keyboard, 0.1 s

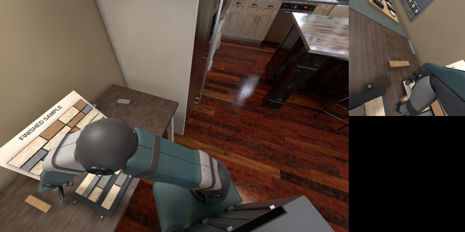R -502 663 103, -3 99 17, -98 0 -20, 32, tips 15 15 124, 15 79 125, 6 44 74. Base. Camera 1573, 0 80 60, 100 0 0

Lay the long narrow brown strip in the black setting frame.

> a21 s11 i2 q4 j1 x1
